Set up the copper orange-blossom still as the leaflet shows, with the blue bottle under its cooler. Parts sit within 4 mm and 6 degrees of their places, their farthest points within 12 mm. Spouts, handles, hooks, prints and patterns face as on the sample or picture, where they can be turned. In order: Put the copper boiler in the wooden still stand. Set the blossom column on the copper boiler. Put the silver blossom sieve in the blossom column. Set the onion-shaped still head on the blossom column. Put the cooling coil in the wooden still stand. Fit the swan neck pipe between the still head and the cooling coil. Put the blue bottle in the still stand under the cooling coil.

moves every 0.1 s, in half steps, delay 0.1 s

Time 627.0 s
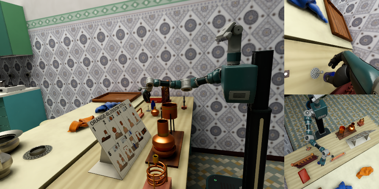C512 R508598624519598511452500588028t515526625i523569626m506568625r490540566l478539560e594560596

hold
R502496496
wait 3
R502510496
R501526494
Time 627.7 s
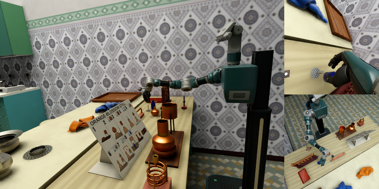C512 R508598623519598511452500588028t515526625i523569626m506568625r490540566l478539560e594560596

R501540494
R502544496
R500538496e497508494
R499528494
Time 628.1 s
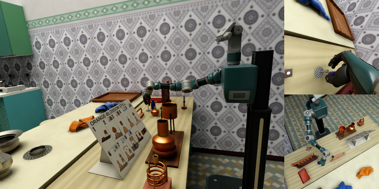C512 R508606623519598511452500588028t515526625i523569626m506568625r490540566l478539560e595563595

R502512496
hold
hold
hold
Rt500504500i500496500m500497500
